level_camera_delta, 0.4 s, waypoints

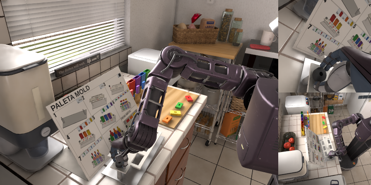R -47 564 527, 0 100 0, -64 0 77, 32, tips 12 16 104, 19 61 105, 5 61 105, -8 34 55, -18 33 50. Base. Camera 643, 2 48 88, 100 -3 0

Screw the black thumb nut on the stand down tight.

R500500501500397500499t501500500i500500500m500500500l500500500 B500500500
